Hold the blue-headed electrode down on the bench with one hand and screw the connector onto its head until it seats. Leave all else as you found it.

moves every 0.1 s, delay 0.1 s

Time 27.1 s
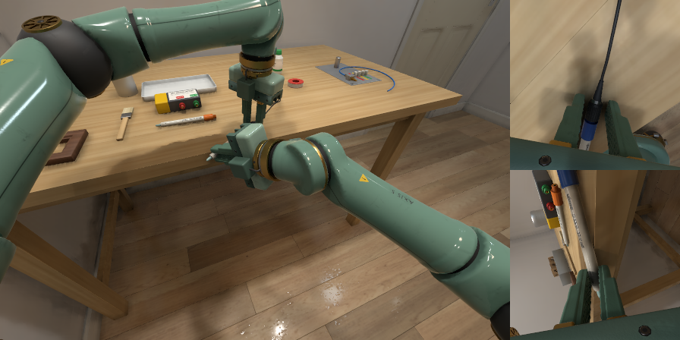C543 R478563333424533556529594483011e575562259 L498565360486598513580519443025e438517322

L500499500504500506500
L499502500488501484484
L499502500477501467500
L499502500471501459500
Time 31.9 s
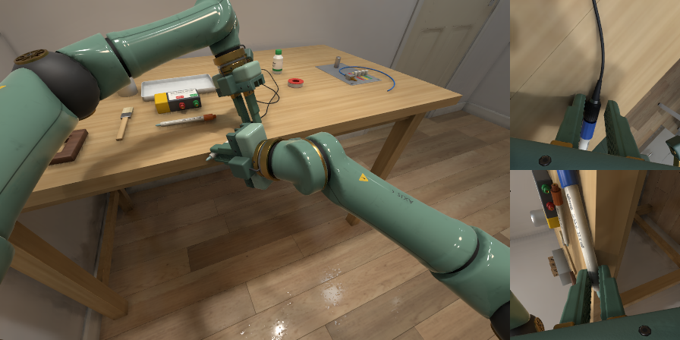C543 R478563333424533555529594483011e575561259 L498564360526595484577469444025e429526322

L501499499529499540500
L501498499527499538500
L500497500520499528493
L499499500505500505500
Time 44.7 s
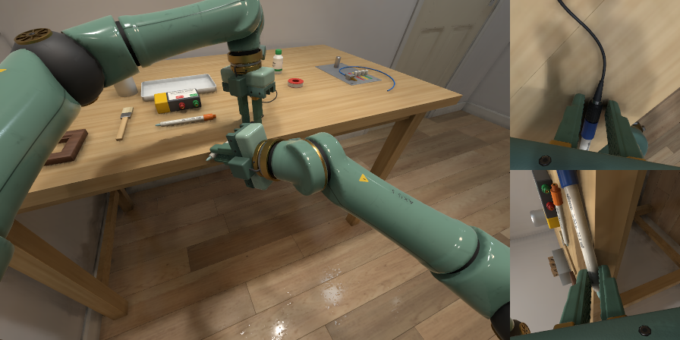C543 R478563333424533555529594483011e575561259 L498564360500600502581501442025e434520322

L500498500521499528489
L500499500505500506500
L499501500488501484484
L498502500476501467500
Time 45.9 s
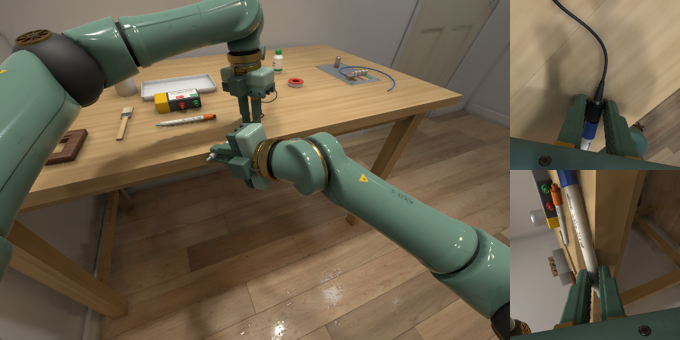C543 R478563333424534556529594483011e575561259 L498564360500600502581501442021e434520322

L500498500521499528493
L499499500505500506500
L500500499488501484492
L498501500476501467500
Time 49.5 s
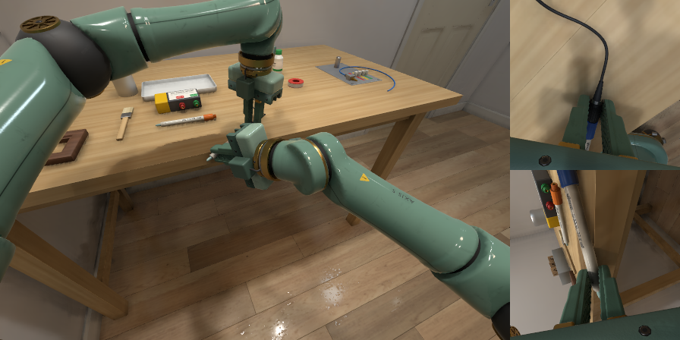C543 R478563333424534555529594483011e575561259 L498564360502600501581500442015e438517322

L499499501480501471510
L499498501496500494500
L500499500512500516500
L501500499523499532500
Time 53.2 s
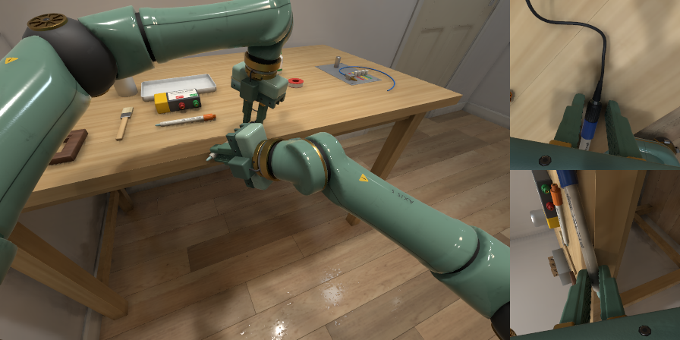C543 R478563333424533555529594483011e575561259 L498564360480596517579526444025e442515321

L500501500488501483493
L498501500477501467500
L499501499471501460500
L500500500473501462500
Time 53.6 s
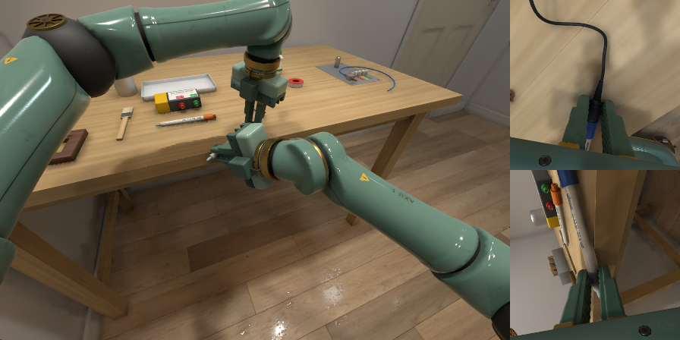C543 R478563333424534555529594483011e575561259 L498564360494600507581509442015e438518322

L499499501481501471510
L499499501497500493500
L500499500512500516500
L501500499523499532500e526471498
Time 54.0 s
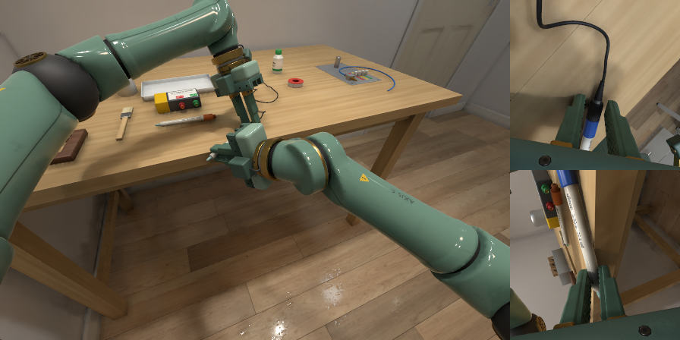C543 R478563333424534556529594483011e575561259 L498564360530594481576465445025e429526322

L501499499528499540500
L500498499527499538500
L500498500521499528489
L500499500505500505500
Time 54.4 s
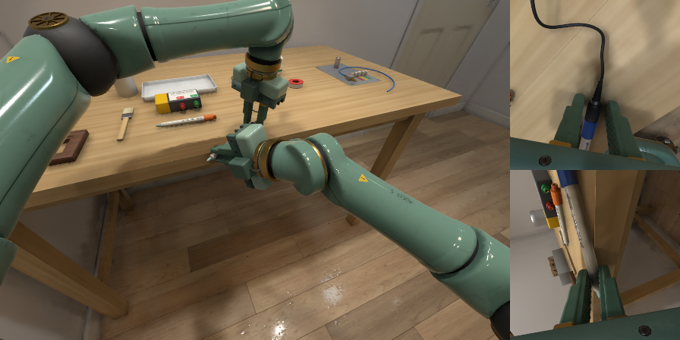C543 R478564334424533555529594483011e575562259 L498565360480596517579526444025e443515321

L499501500488501483492
L498502500476501467500
L499501499471501460500
L499500500473502462500
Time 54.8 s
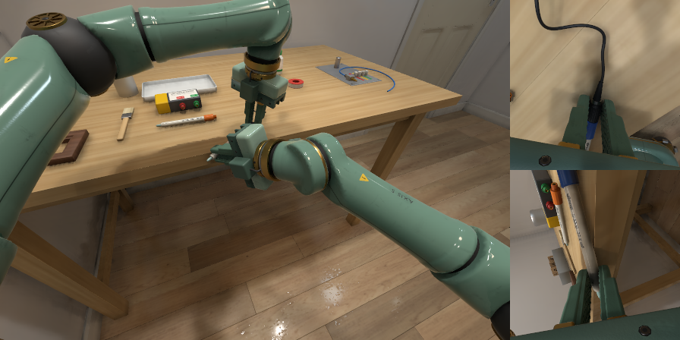C543 R478563334424533555529594483011e575561259 L499565360494600507581509442015e438518322

L499500501480501471510
L499499500496500493500
L500499500512500516500
L501500499523499533500
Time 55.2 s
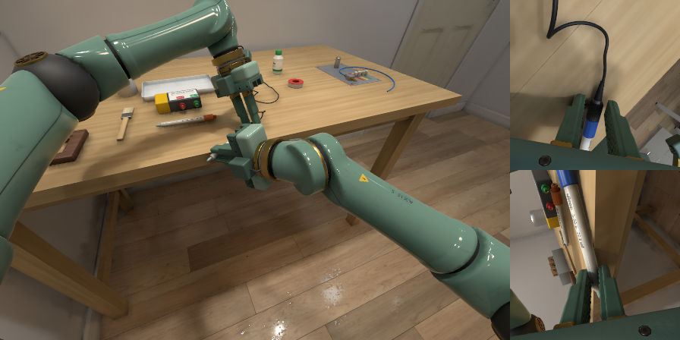C543 R478563333424534555529594483011e576561259 L498564360530593481576464445025e429526322

L501499499529499540500
L501498499527499538500
L500498500520499528489
L500499500505500506500
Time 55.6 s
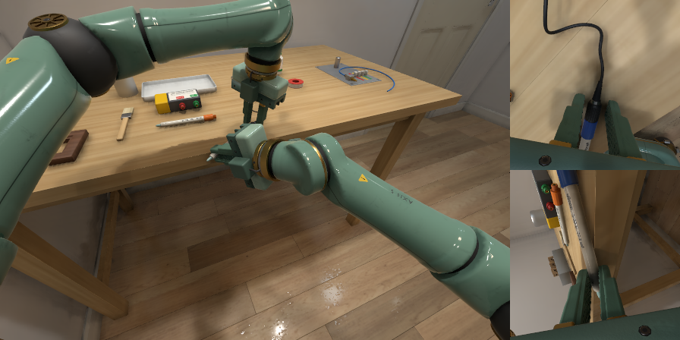C543 R478563334424533555529594483011e575561259 L498565360480596517579526444025e443515321

L499501500489501484490
L498502500476501467500
L499501500471501459500
L499501500473501462500
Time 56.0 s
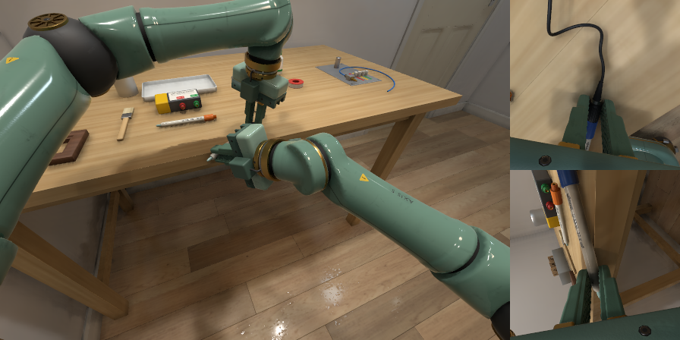C543 R478563334424534555529594483011e575561259 L499565360494600507581509442015e438518322

L499500500481501471510
L499499500496501493500
L499499500512500516506
L501500500523499533500
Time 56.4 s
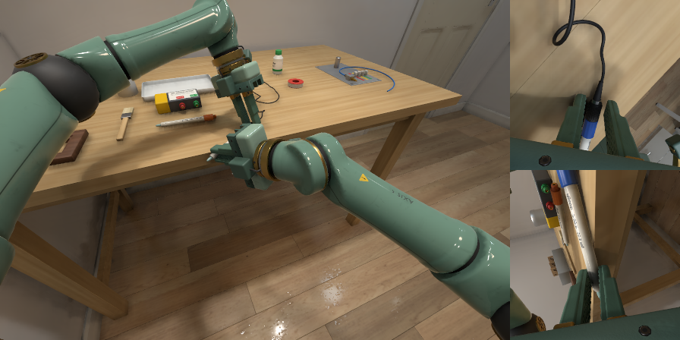C543 R478563333424534555529594483011e576561259 L498564360530593481575464445025e429526322

L501499499528498540500
L501498499527499537500
L500498500521499528493
L499499500505500506500
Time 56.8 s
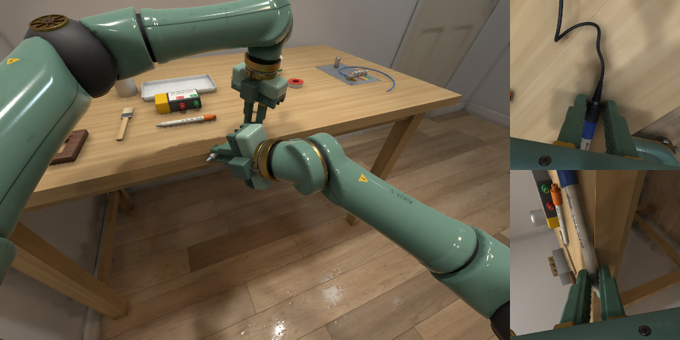C543 R478563334424533555529594483011e575561259 L498565360480597517579526444021e443516321

L499500500488501484492
L498501500476501467500
L500501499471501459500
L500500500473501462500
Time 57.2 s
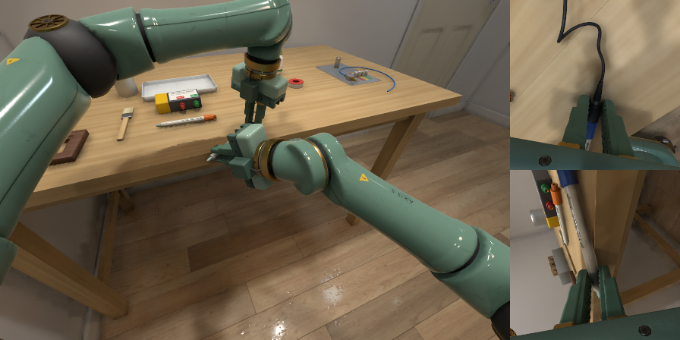C543 R478563334424534555529594483011e575561259 L498565360494600507581509442015e438518322

L499499501479501469500
L499499501489501482500
L499499500496500492500
hold
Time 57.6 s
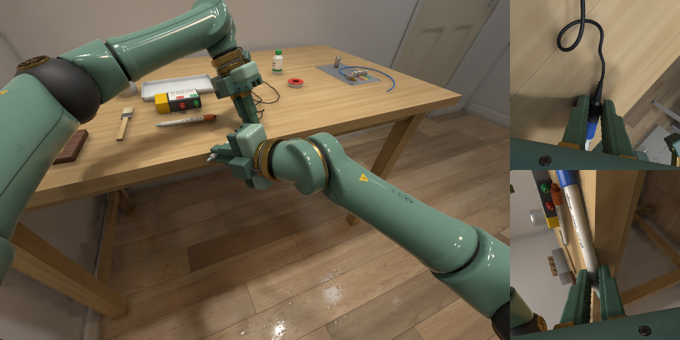C543 R478563333424534555529594483011e575561259 L499565360536591477573458447015e428528322

hold
hold
L499499500508500511510
L499499500516500524506
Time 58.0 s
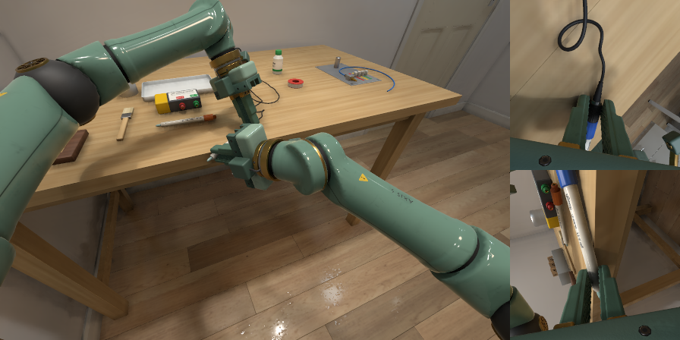C543 R478563333424534555529594483011e575561259 L499565360536591478573458447016e427528322

L499500500524499535500
L500499499528499540500
L501498499527499537500
L501498500521499527493
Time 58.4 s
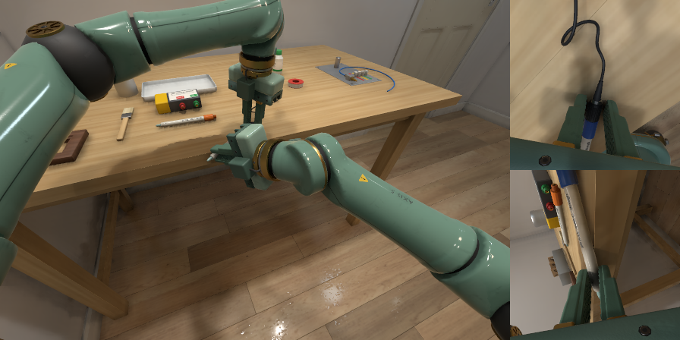C543 R478563334424534555529594483011e575561259 L498565360485598513580519443021e438518322

L500499500505500505500
L499500500488501484492
L498501500476501467500
L499500499471501459500
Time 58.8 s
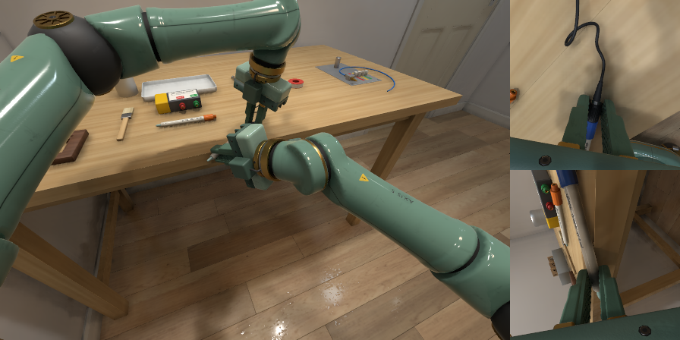C543 R478564334424534555529594483011e575561259 L498565360486598513580519443015e443516321

L499499500473502461500
L499499501480502471510
L500498500496501493500
L500498500512500516500
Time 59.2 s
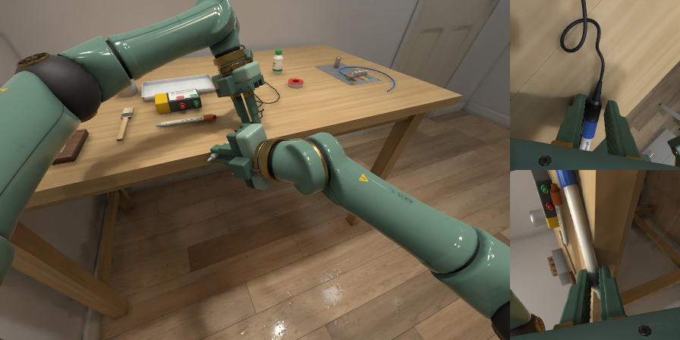C543 R478564334424534555529594483011e575561259 L498564360532593480575462445024e429527322

L501500499523499532500
L500499499528498540500e538467496
L500498499527498537500
L500498500520499528489
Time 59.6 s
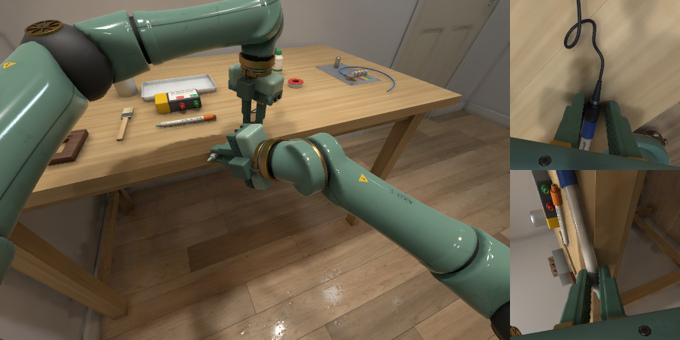C543 R478563334424534556529594483011e575561259 L498565360486598513580519443025e438518322

L500499500504500506500
L500500499488501484492
L498501500477501467500
L499500500472502459500
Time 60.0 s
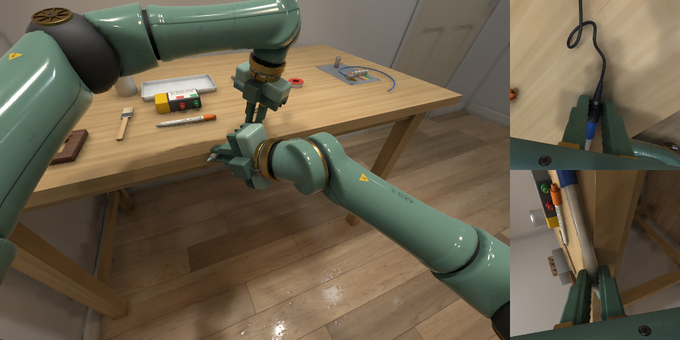C543 R478563333424534555529594483011e575561259 L498565360486598512580518443016e443515321

L499499500474502461500
L499498500479501469500
L499498500488501482500
hold
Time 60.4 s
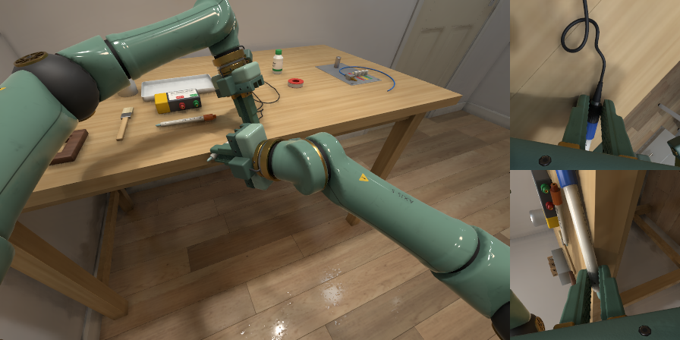C543 R478563333424534555529594483011e575561259 L498564360534591478574459446015e428527322

L499499500499500498500
hold
hold
L499499500500500500510
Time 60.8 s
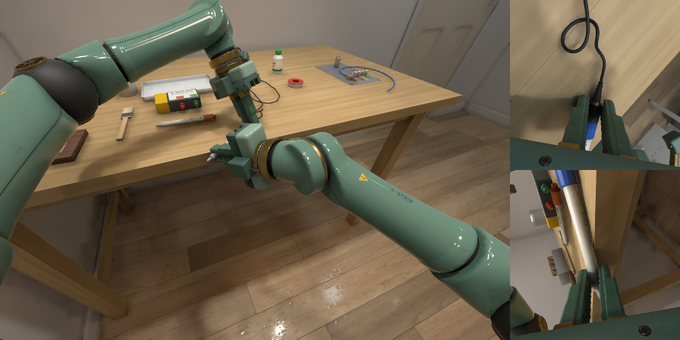C543 R478563333424534555530594483011e575561259 L498564360537590477573456447015e427528322

L499499500500500500508
hold
hold
L499501500501500501500
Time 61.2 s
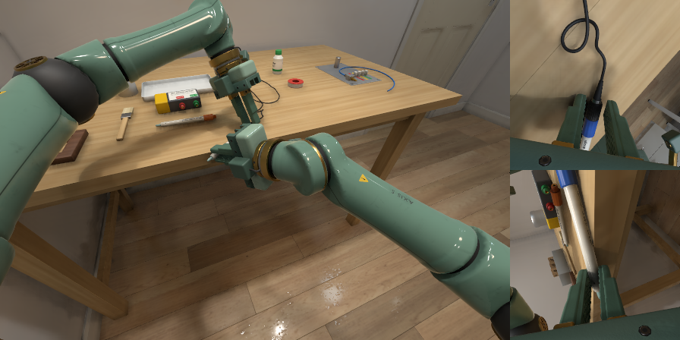C543 R478563333424534556529594483011e575561259 L498564360537590477573456447022e427528322

L498502497504500505500
L496503494507500511500
L493504490512500518500
L492504488515499522500
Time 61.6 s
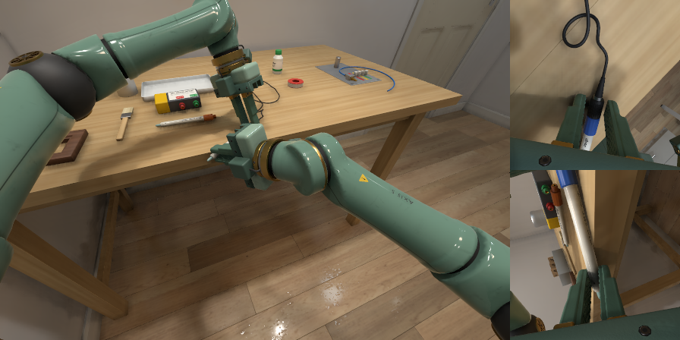C543 R478563333424534556529594483011e575561259 L497565359527595484577469444023e427526322

L493502489513499519500
L495500492510500514477
L497499495505500508500
hold
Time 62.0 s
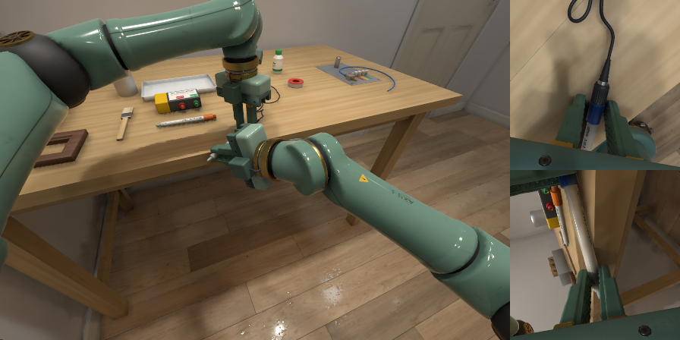C543 R478563333424534556529594483011e575561259 L495566355502600502581499442016e429521321

L499499499500500500500
hold
hold
R501499500500500500515
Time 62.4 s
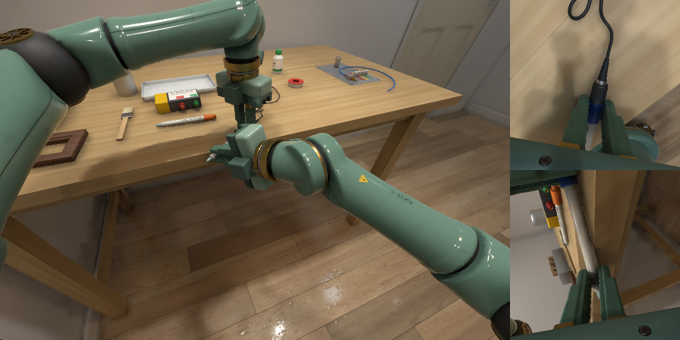C543 R478563333424533555529594483011e575561259 L494566355501600502582500442015e429520321

L500499499
hold
hold
R500499499 L500499500
R503498497 L500499501500503500500
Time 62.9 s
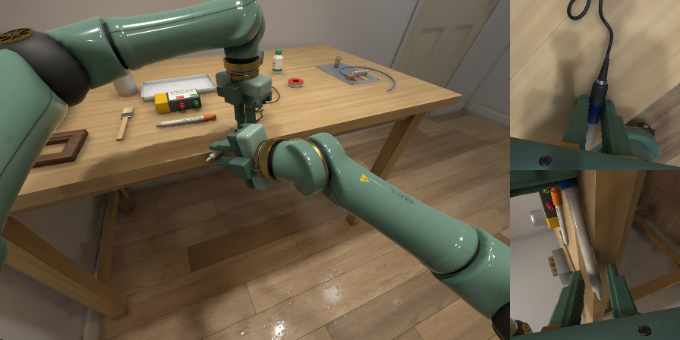C543 R478563333424534555529594483026e575561259 L494566355502600502581500442015e429520321

R507496494500500500507 L499499503500506500500
R513493489 L497499505500510500500
R519491485500500500516 L496499508500514500500
R525488481 L496499510500516500500
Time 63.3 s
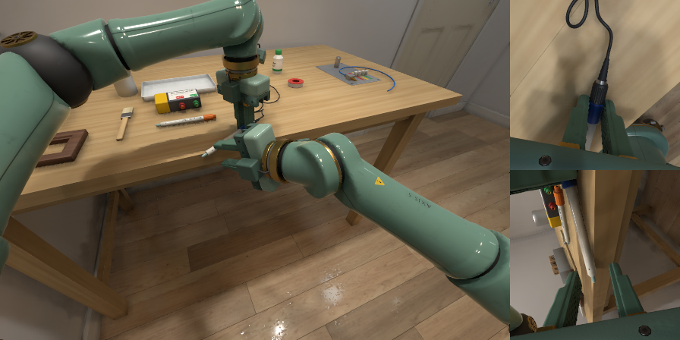C543 R482562330424534556529594483043e579561257 L494566357502600502574500433015e429521321

R529486478500500500512 L496499510500517500500
R531485476 L496499510500517501500
R530485476499500500505 L496499510501517501500
R524488481 L496499510501517500500
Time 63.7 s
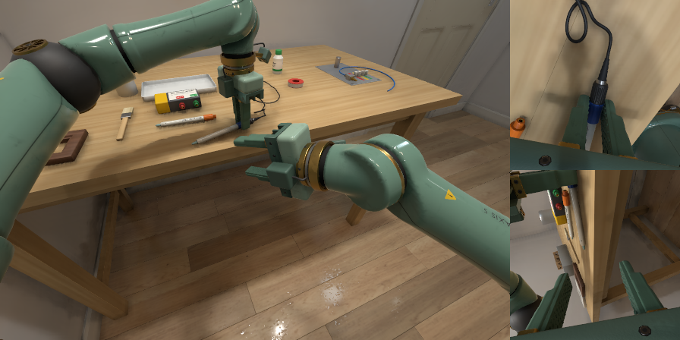C543 R495556321424534556529594483061e591560251 L492565361501600501555500417015e431523322

R515492487 L495499510500517500500
R507496494 L496499509500515500500
L497500507501513500500
L497500505501508500500
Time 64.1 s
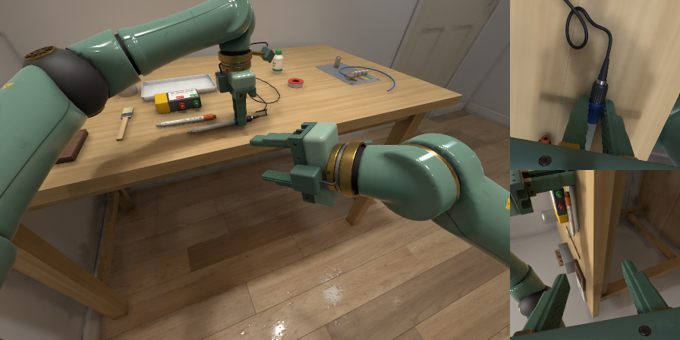C543 R501553317424534556529594482061e598558246 L491565365502600500534500406015e432525323

L498500502500504500500
R500499499 L500499500
hold
hold
L500499499500500500510
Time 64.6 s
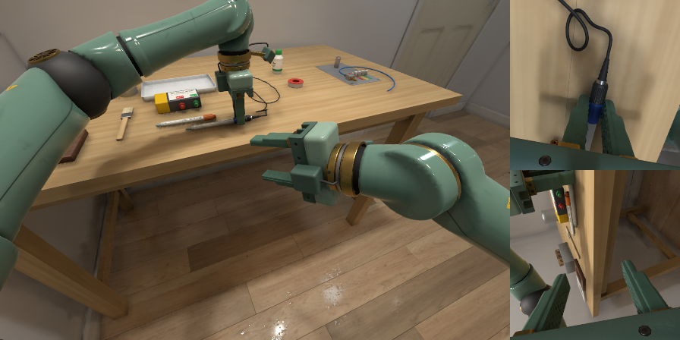C543 R501553317424534556529594482061e599558246 L490566367502600500528500404015e433526323

L500499499500500500505
hold
hold
hold
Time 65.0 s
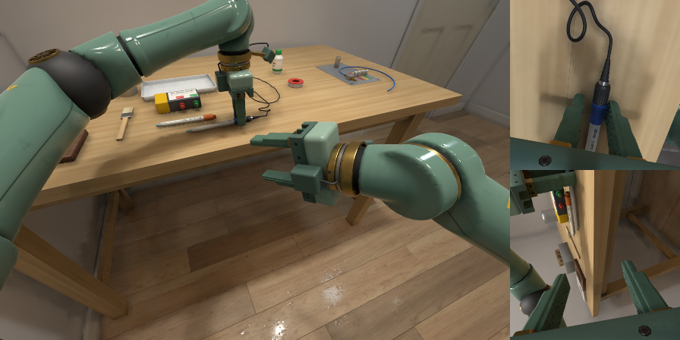C543 R501553317424534556529594482061e599558246 L490566366502600500528500404025e433526323

hold
hold
hold
hold
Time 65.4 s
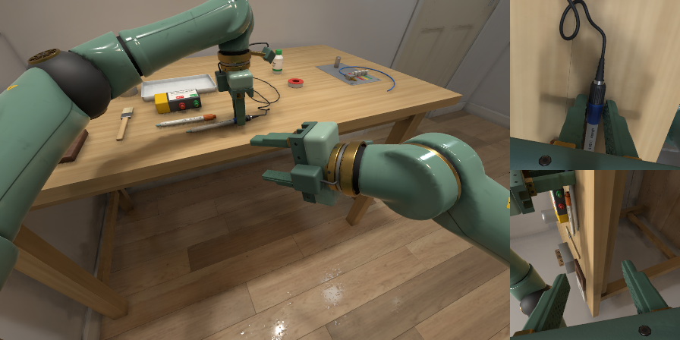C543 R501553317424534556529594482061e599558246 L490566366502600500528500404020e433526323

hold
L500499498500500500510
L500498497
L501498496500500500517
L501498496
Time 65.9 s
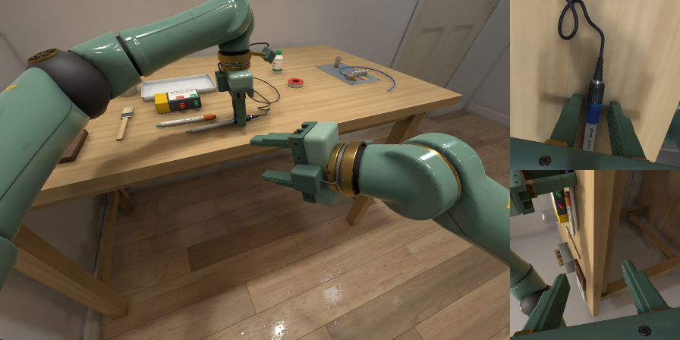C543 R501553317424534556529594482061e599558246 L490565366502600500528500404030e433526323

L501497496500500500508
L501492495
L502486494500500500507
L502476493
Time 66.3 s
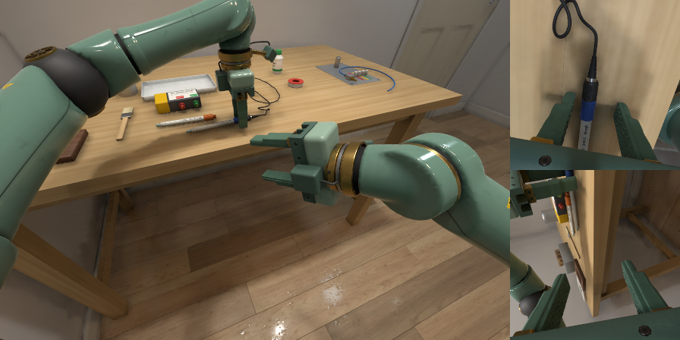C543 R501553317424534556529594482061e599558246 L491564364502600500528500404045e432525323

L502466493500500500506
L502459494
L502457494
L502466495
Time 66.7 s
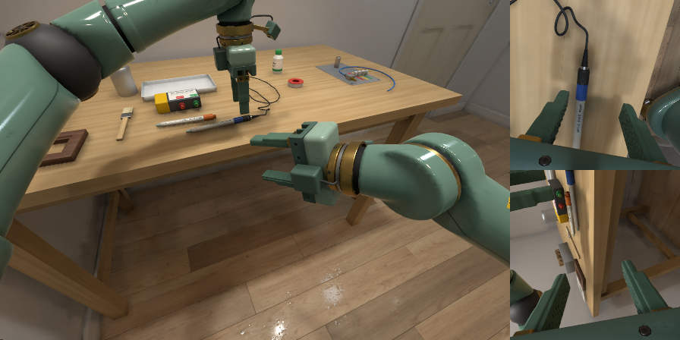C543 R501553317424534556529594482061e599558246 L492551362502600500528500404058e434517321

L501477496
L500489498
hold
hold
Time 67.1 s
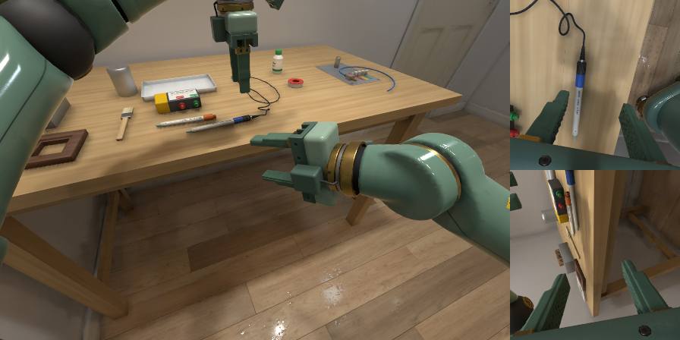C543 R501553317424534556529594482061e599558246 L492541361502600500529500404058e437510319

hold
hold
hold
hold
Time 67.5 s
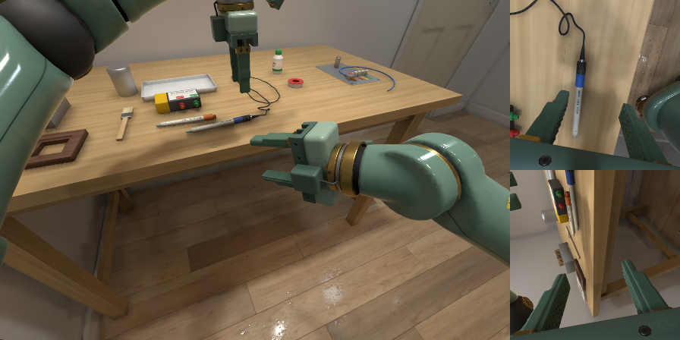C543 R501553317424534556529594482061e599558246 L492541361502600500529500404058e437510319

hold
hold
hold
hold
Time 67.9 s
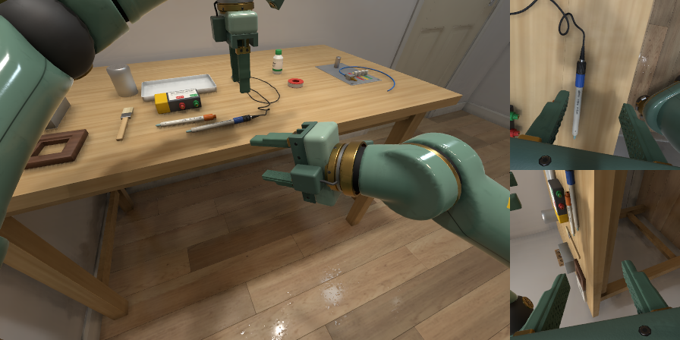C543 R501553317424534556529594482061e599558246 L492541361502600500529500404058e437510319

done
